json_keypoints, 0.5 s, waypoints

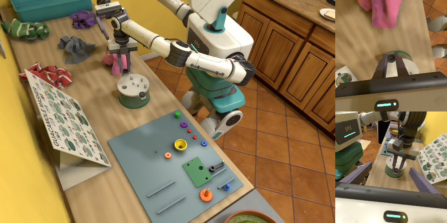R 464 -215 242, -16 89 -43, 98 17 0, 128. L 485 -93 112, 0 0 -100, -100 10 0, 25. Base. Camera 696 851 893, -29 -59 -75, -92 39 6
{"right": {"points": [482.8, -322.2, 292.9, 391.1, -228.1, 241.7, 536.8, -202.4, 241.8]}, "left": {"points": [485.4, -93.2, 231.8, 463.0, -91.0, 111.7, 508.0, -95.3, 111.8]}, "base": [0.0, 0.0, 0.000]}

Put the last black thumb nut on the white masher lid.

{"right": {"points": [483.1, -322.2, 292.7, 391.4, -228.2, 241.6, 537.1, -202.4, 241.6]}, "left": {"points": [480.6, -90.3, 230.7, 475.8, -81.7, 110.7, 485.6, -99.1, 110.7]}}
